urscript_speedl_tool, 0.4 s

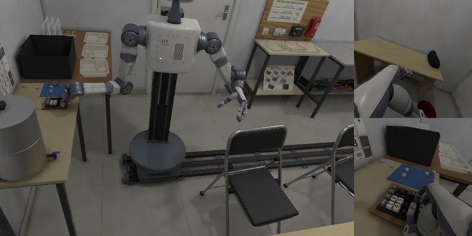R -561 931 1211, -47 88 -7, -22 -3 97, 21, tips 17 21 107, 17 70 108, 6 45 62, -10 42 56, -22 42 51. L 339 680 950, -60 56 -57, -65 7 76, 96, tips 15 12 123, 21 -106 124, 4 -106 125, -13 -107 122, -28 -104 102. Base. Camera 955, 8 62 78, 99 -13 0

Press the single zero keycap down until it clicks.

speedl(in_tool([0.007, 0.001, -0.012, 0.00, 0.00, 0.00]), a=5) # right
rq_move(198) # right
set_thumb([0.000, 0.002, -0.001]) # right
set_index([0.000, 0.003, 0.000]) # right
set_middle([0.000, -0.003, 0.018]) # right
set_ring([0.001, -0.002, 0.015]) # right
set_little([0.001, -0.004, 0.011]) # right
speedl(in_tool([0.000, 0.000, 0.000, 0.00, 0.00, 0.00]), a=5) # left
rq_move(0) # left
set_thumb([0.000, 0.000, 0.000]) # left
set_index([0.000, 0.000, 0.000]) # left
set_middle([0.000, 0.000, 0.000]) # left
set_ring([0.000, 0.000, 0.000]) # left
set_little([0.000, 0.000, 0.000]) # left
set_base([0.000, 0.000, 0.000])
